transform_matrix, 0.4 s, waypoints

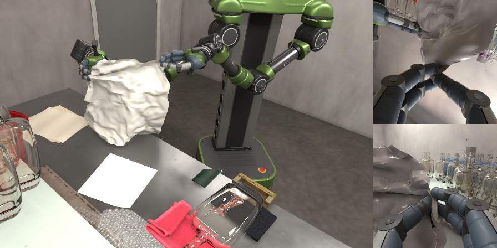R 478 -769 1023, 100 -1 3, -1 -99 14, 0, tips 0 -5 145, 12 3 146, -12 2 147. L 473 -522 1069, 34 -94 -5, 91 35 -22, 0, tips 0 3 145, 12 -4 147, -12 -3 147. Camera 1350 -570 1403, -83 13 -55, 11 99 7
right matrix: -0.031 -0.012 0.999 0.478 0.139 -0.990 -0.007 -0.769 0.990 0.138 0.033 1.023; gripper: 0.000; thumb: 0.000 -0.005 0.145; index: 0.012 0.003 0.146; middle: -0.012 0.002 0.147
left matrix: -0.224 0.912 0.344 0.473 -0.031 0.346 -0.938 -0.522 -0.974 -0.221 -0.049 1.069; gripper: 0.000; thumb: 0.000 0.003 0.145; index: 0.012 -0.004 0.147; middle: -0.012 -0.003 0.147

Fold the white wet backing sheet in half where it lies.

right matrix: 0.002 -0.020 1.000 0.517 0.324 -0.946 -0.019 -0.730 0.946 0.324 0.005 1.020; thumb: 0.000 0.017 0.133; index: 0.012 -0.012 0.138; middle: -0.012 -0.016 0.137
left matrix: -0.376 0.853 0.363 0.499 -0.116 0.345 -0.931 -0.483 -0.919 -0.392 -0.031 1.042; thumb: 0.000 -0.020 0.131; index: 0.012 0.016 0.137; middle: -0.012 0.017 0.137
